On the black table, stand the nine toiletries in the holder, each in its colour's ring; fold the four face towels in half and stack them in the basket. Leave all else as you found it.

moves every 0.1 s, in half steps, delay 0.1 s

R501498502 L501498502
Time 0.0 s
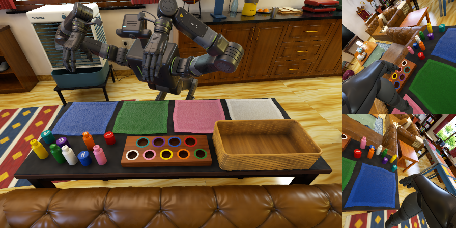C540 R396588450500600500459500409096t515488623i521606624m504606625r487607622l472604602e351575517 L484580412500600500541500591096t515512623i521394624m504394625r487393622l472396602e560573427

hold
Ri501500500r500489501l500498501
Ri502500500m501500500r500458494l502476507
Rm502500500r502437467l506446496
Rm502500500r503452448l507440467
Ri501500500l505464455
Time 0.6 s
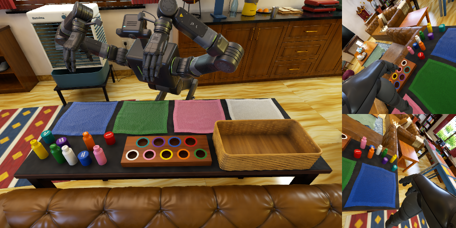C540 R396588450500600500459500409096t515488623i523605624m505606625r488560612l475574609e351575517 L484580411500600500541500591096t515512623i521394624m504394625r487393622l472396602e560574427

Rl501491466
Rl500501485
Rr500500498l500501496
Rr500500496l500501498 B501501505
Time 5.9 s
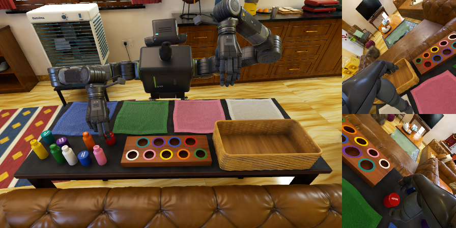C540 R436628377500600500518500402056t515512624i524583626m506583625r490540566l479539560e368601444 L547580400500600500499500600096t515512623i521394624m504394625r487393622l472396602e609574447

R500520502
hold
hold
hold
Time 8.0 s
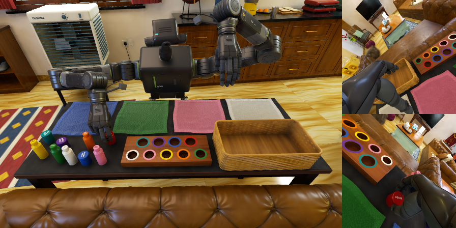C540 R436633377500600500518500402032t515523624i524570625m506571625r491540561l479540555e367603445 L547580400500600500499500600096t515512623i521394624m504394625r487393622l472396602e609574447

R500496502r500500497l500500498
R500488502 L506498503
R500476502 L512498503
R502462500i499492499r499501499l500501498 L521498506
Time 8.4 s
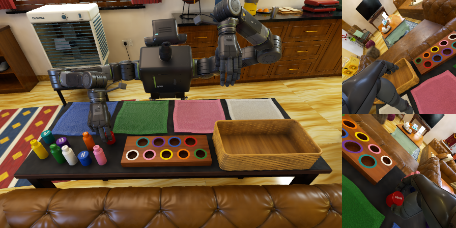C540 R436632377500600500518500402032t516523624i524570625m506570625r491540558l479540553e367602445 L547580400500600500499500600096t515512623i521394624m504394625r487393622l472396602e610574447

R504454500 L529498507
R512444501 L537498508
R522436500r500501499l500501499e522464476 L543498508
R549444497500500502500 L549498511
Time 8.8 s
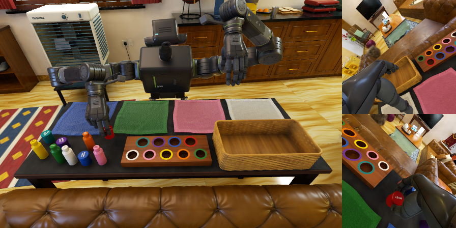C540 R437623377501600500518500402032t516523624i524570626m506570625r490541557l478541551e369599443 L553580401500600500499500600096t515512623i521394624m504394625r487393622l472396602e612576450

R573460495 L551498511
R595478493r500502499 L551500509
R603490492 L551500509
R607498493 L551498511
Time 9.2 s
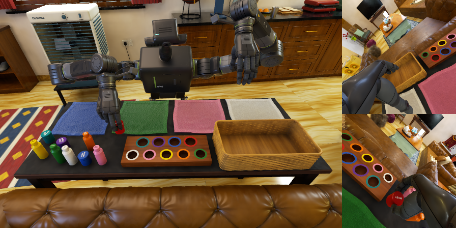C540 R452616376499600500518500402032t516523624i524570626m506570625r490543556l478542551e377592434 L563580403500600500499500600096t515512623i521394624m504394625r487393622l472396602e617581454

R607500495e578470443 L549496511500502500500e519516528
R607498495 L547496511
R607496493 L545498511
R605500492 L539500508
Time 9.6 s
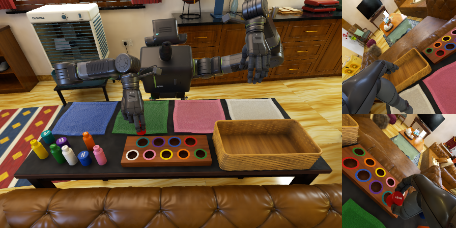C540 R474616374499600500518500402032t516523624i524570626m506570625r490543556l478542550e393586422 L573580405500600500499500600096t515512623i521394624m504394625r487393622l472396602e621584459

R607500493 L532498505
R605498492 L524496504
R603496494 L516496506
R599498494
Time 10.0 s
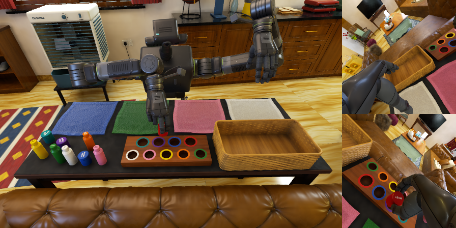C540 R495616372499600500518501402032t516523624i524570626m506570625r490543556l478542550e412582413 L580580405500600500499500600096t515512623i521394624m504394625r487393622l472396602e623587462

R595498493
R583504494
R569512497
R548524499
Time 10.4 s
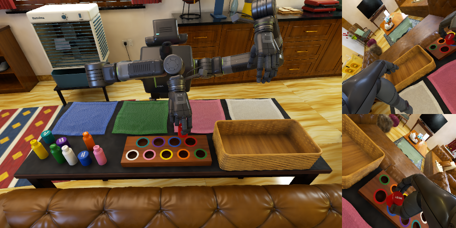C540 R514617371499600500518501402032t516523624i524570626m506570625r490543556l478542550e430581410 L581580406500600500499500600096t515512623i521394624m504394625r487393622l472396602e624588463

R528532499
R512530499
R502524502
R498512502
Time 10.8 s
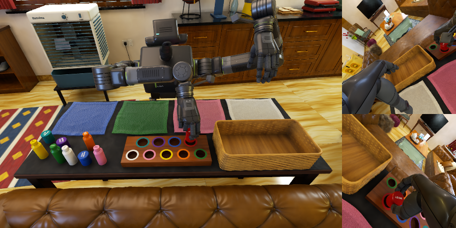C540 R520623370499600500518500402032t516523624i524570626m506570625r490543556l478542550e437583408 L581580406500600500499500600096t515512623i521394624m504394625r487393622l472396602e624588462

R498504502
hold
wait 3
R496496502 L498496504
hold
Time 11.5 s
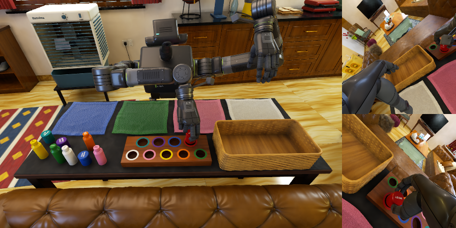C540 R520625370499600500518500402032t516523624i524570626m506570625r490543556l478542550e437584408 L581580406500600500499500600096t515512623i521394624m504394625r487393622l472396602e624588462

hold
L496496502
hold
hold
R498500502
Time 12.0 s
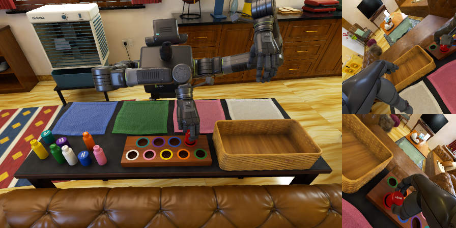C540 R519625370499600500518500402032t516523624i524570626m506570625r490543556l478542550e436584408 L580580406500600500499500600096t515512623i521394624m504394625r487393622l472396602e623587462

R498502502
R498506502
R500506502
R500508502t502514497i499492498
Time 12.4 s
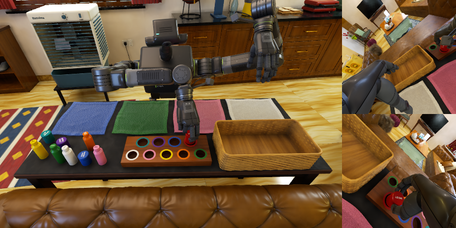C540 R519626370499600500518500402032t516523624i524570626m506570625r490543556l478542550e436585408 L580580406500600500499500600096t515512623i521394624m504394625r487393622l472396602e623587462

R498508502
R498510502
R498508502
R498508502
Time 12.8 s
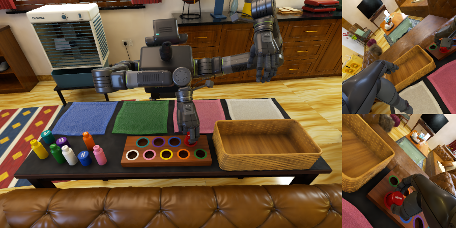C540 R519628370500600500518500402032t516523624i524570626m506570625r490543556l478542550e436586408 L580580406500600500499500600096t515512623i521394624m504394625r487393622l472396602e623587462

R498508502
R498508502
R498508502
R498508502
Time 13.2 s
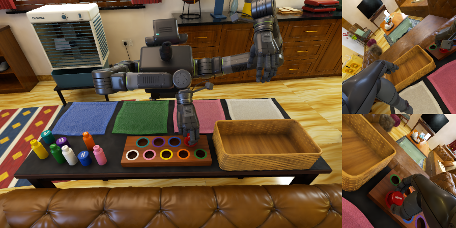C540 R519630370499600500518500402032t516523624i524570626m506570625r490543556l478542550e436587407 L580580406500600500499500600096t515512623i521394624m504394625r487393622l472396602e623587462

R498510502
R498496502
R498496502
hold
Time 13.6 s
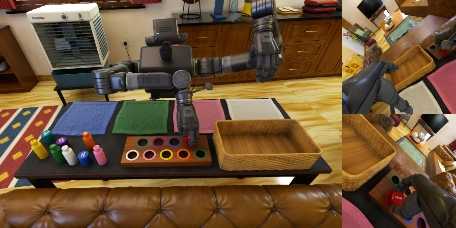C540 R519630370500600500518500402032t516523624i524570625m506570625r490543556l478542550e436587407 L580580406500600500499500600096t515512623i521394624m504394625r487393622l472396602e623587462

hold
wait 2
Rt500510498i499494499m500496499
Rt500503500i500498500m500499500
Rt500499500i500501500m500501500
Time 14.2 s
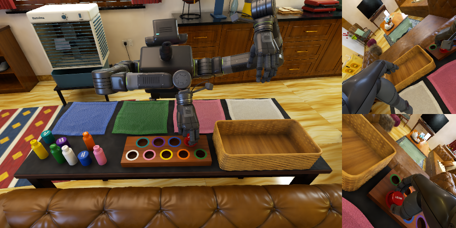C540 R519630370499600500518500402033t516522625i524570626m506571625r490543556l478542550e436587407 L580580406500600500499500600096t515512623i521394624m504394625r487393622l472396602e623587462

Rt500499500i500501500m500501500
Rt500498500i500502500m500502500
Rt500498500i500502500m500502500
Rt500494500i500507500m500506500r500499502l500499501
Rt499492500i500509500m500508500r500498504l500499503
Rr500499503l501498506
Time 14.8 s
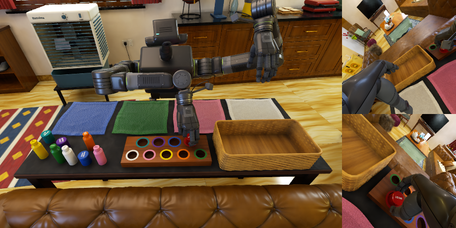C540 R519630370499600500518500402044t516517625i524576626m506576625r490542557l478541551e436587407 L580580406500600500499500600096t515512623i521394624m504394625r487393622l472396602e623587462

Rr500499506l500499504
hold
Rm500501500l500500502
Rr500500502
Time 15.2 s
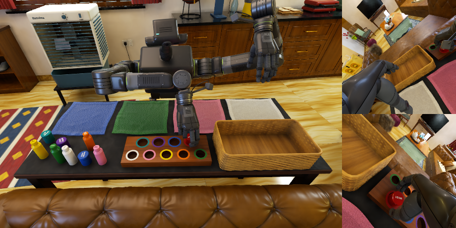C540 R519630370499600500518500402054t515512625i524581626m506581625r490541563l478540556e436587407 L580580406500600500499500600096t515512623i521394624m504394625r487393622l472396602e623587462

Rr500500502
Rl501500502
Rr500499502
hold
Rl500499501
R498492502
R498482502
R500470502
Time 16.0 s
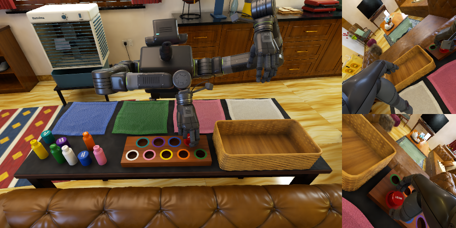C540 R519630370499600500518500402054t515512625i524581626m506581625r490540566l479539560e436587407 L580580406500600500499500600096t515512623i521394624m504394625r487393622l472396602e623587462

R500458504
R498448504
R496438502
R482434500
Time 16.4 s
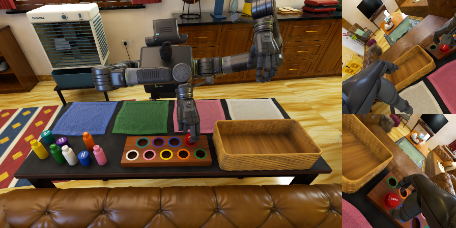C540 R519623370499600500518500402055t515512625i524581626m506581625r490540566l479539560e437584408 L580580406500600500499500600096t515512623i521394624m504394625r487393622l472396602e623587462

R462432502t500501500
R432448501500502498500
R405472503i500499500
R389492501500504500500m500499500
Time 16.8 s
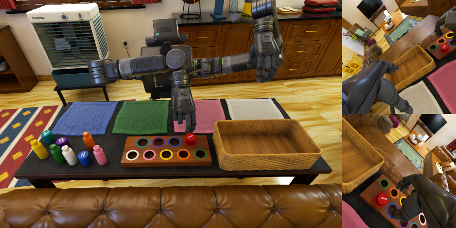C540 R513611370500600500518500402054t515512625i524581626m506581625r490540566l479539560e431579411 L580580406500600500499500600096t515512623i521394624m504394625r487393622l472396602e623587462

R385500501500504500500
R385498501500506500500t500503500i499498500m500498500r500501499
R385498503500508500500t500501500i500499500m500499500
R383498502500510500500t500503500i500498500m500499500
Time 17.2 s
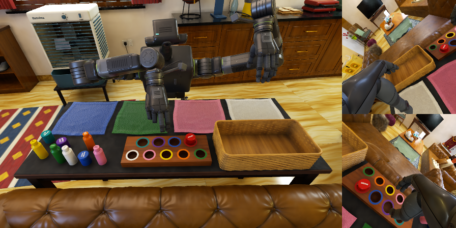C540 R491610370501600500515500401052t515513625i524580626m506580625r490540566l479539560e412581414 L580580406500600500499500600096t515512623i521394624m504394625r487393622l472396602e623587462

R383498502500510500500t499500500i500500499
R383498500500510500500r500500501
R383498500500510500500t500501500i499500500m500499500
R383500500500510500500t500501500i500500501e429518551
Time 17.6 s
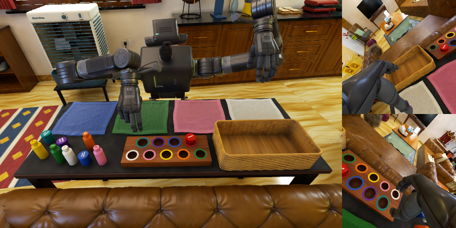C540 R468610370501600499508499400050t515514625i524579625m506579625r490541566l479539560e394585422 L580580406500600500499500600096t515512623i521394624m504394625r487393622l472396602e624588462

R385500503500510500500
R383498502500508500500
R383498502500506500500
R391498501
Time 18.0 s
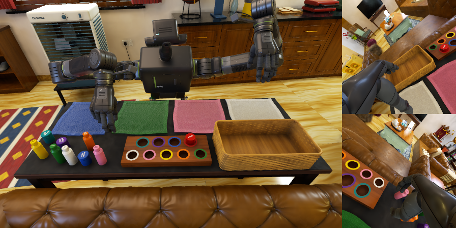C540 R445610370501600499502499400049t515515625i524579626m506579625r490541566l479539560e379590433 L580580406500600500499500600096t515512623i521394624m504394625r487393622l472396602e624588462

R401500500
R415506502
R430516501
R454528501
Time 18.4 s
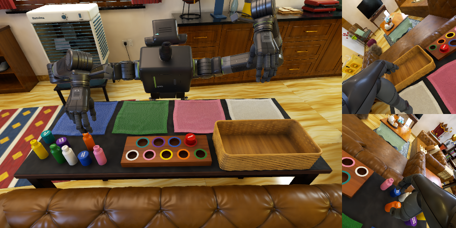C540 R425611370501600499501499400049t515515625i524579626m506579625r490541566l479539560e370595443 L580579406500600500499500600096t515512623i521394624m504394625r487393622l472396602e623588462

R476538502
R492538501e491508513
R498530502e495508508
R500518502e498502504
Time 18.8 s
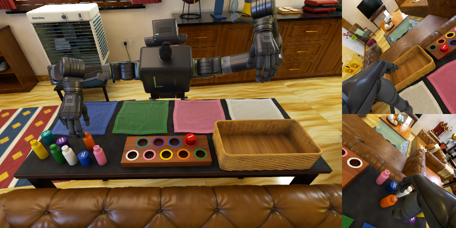C540 R418618370501600499501499400049t515515625i524579626m506579625r490541566l479539560e366599447 L580580406500600500499500600096t515512623i521394624m504394625r487393622l472396602e623588462

Re500502500
hold
hold
hold
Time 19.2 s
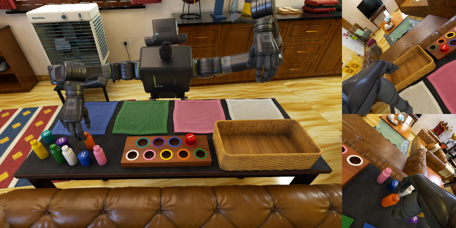C540 R418620370501600499500499400049t515515625i524579626m506579625r490541566l479539560e366600448 L580579406500600500499500600096t515512623i521394624m504394625r487393622l472396602e624587462

hold
hold
hold
R502498502
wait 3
R500506500
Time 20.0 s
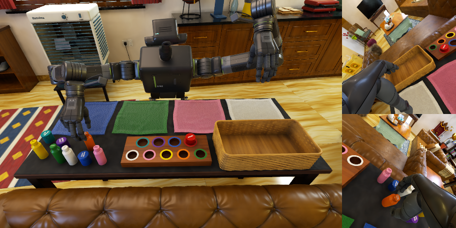C540 R419621370501600499500499400049t515515625i524579626m506579625r490541566l479539560e366600448 L580580406500600500499500600096t515512623i521394624m504394625r487393622l472396602e624587462

R498516498502500500500
R498526498
R498530500
R500528502
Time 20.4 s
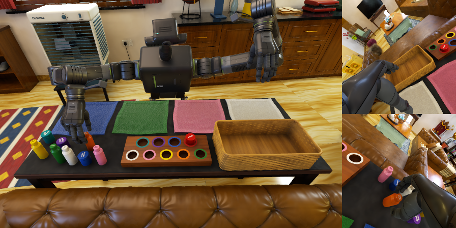C540 R418624369501600500501500400049t515515625i524579626m506579625r490541566l479539560e366601448 L580580406500600500499500600096t515512623i521394624m504394625r487393622l472396602e624587462

R500522502500500502500
hold
hold
R500498502
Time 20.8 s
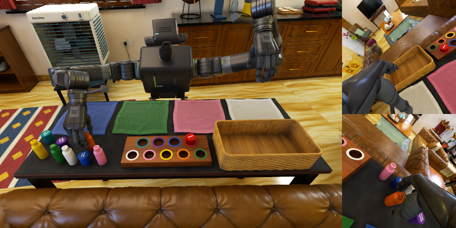C540 R418628369500600500500500400049t515515625i524579626m506579625r490541566l479539560e365602449 L580580406500600500499500600096t515512623i521394624m504394625r487393622l472396602e624587462

Rt500505500i500494500m500495500
hold
Rt500505500i500493500m500495500
Rt500505500i500493500m500495500
Rt500505499i500493499m500495500
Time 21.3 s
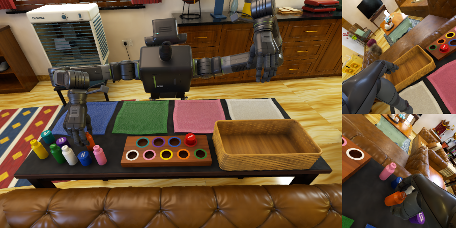C540 R418629369500600500501500400037t515520625i524572626m506573625r490541566l479539560e365602449 L580580406500600500499500600096t515512623i521394624m504394625r487393622l472396602e624587462

Rt500505499i500493499m500495500
Rt500504500i500494500m500495500
Rt500499500i500499500m500495500
Ri500501500m500495500
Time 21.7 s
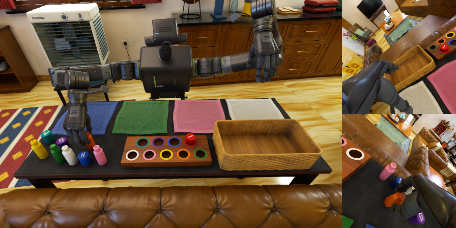C540 R418629369500600500501500400027t515524625i524565626m506567625r490541566l479539560e365602449 L580580406500600500499500600096t515512623i521394624m504394625r487393622l472396602e624587462

Rt501505499i499496499m500499499r500500499
Rt501512498i499493499m500498499r500500497l500501498
Rt501511498i499494499l501500497
Rt501511498m500497498r500500497l501501497
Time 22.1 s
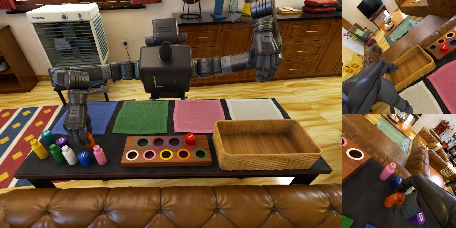C540 R418629369500600500500500400026t515524624i524564626m506566625r490541564l478539558e365602449 L580580406500600500499500600096t515512623i521394624m504394625r487393622l472396602e624587462

Ri499494498m500496498r500500497l501501497
Rt501511498
Ri499493498r500500497l500500498
Rl500500498
Rt501512497r499500497l500500498
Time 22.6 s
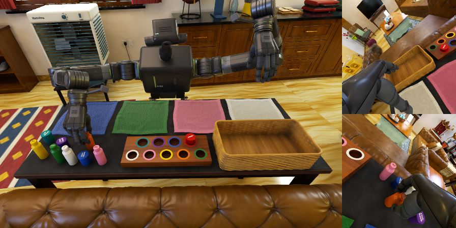C540 R418629369500600500501500400025t515525624i524564626m507566625r491541561l479540555e365602449 L580580406500600500499500600096t515512623i521394624m504394625r487393622l472396602e624587462

R500490502l500501498
R500480502m499495498r500501498l500501498
R500466500
R502456500t502512497i499492498r500501499l500501499
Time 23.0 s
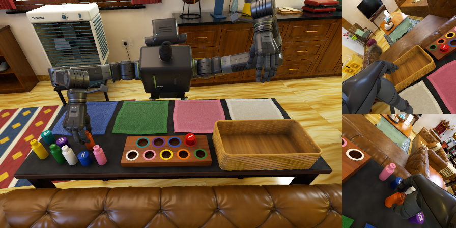C540 R418627369500600500500500400025t514525624i524565626m506566625r490541558l478541552e365602448 L580580406500600500499500600096t515512623i521394624m504394625r487393622l472396602e624588462

R504446500t502513497r499501499
R510440503
R528438503t502514497r500501499
R550444501i498491497m500494498r500501499
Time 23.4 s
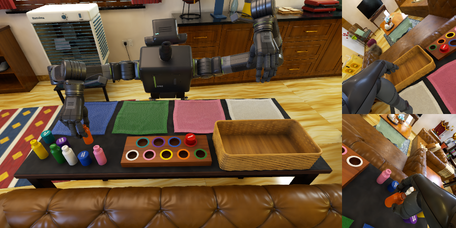C540 R419618369500600500501500400025t515525624i524564626m506566625r490542556l478542551e367599446 L580580406500600500499500600096t515512623i521394624m504394625r487393622l472396602e624587462

R576462500
R595480499e547466450
R605492498
R607494497
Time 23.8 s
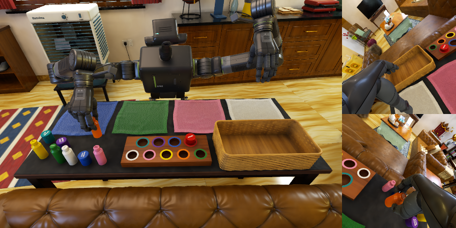C540 R433610369500600500501500400025t515525624i523564625m506565625r490543556l478542551e374592438 L580580406500600500499500600096t515512623i521394624m504394625r487393622l472396602e624587462

R607498495
R605500490
R604498486
R604498482
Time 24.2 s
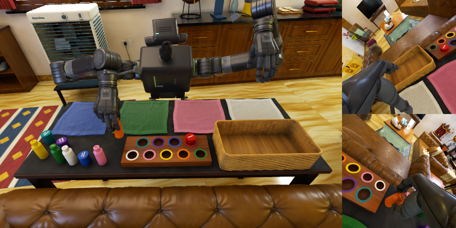C540 R454610367500600501501501400025t515525624i523564625m506565625r490543556l478542551e387587426 L580580406500600500499500600096t515512623i521394624m504394625r487393622l472396602e624587463

R602498480t501514497i499492498m500496499e583480456
R603498478e586480460
R603496476498500498500e590482465
R601496478
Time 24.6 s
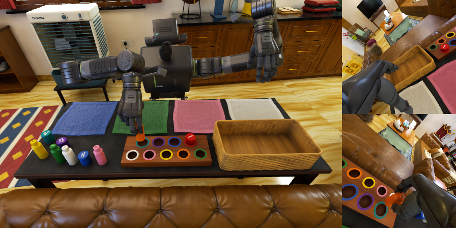C540 R475610363500600501501501400025t514525624i524564626m506566625r490543556l478542551e404583417 L580580406500600500499500600096t515512623i521394624m504394625r487393622l472396602e624588462

R601496478
R597496477
R591498477
R582500480
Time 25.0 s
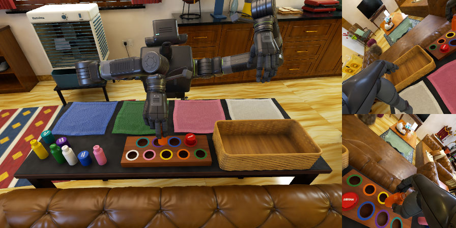C540 R495610358500600501500501400025t514526624i524565626m506566625r490543556l478542551e423580411 L580580406500600500499500600096t515512623i521394624m504394625r487393622l472396602e623588462

R566512484
R551522489
R531534493
R514536497
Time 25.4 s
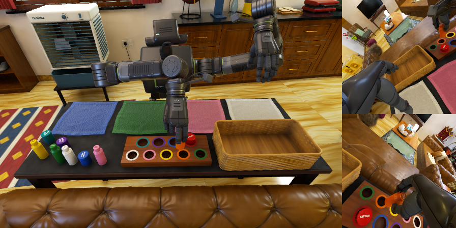C540 R510612354500600501500501400025t514526624i524565626m506566625r490543556l478542551e437581410 L580580406500600500499500600096t515512623i521394624m504394625r487393622l472396602e623587462

R502532500
R500522502
R498512504
hold
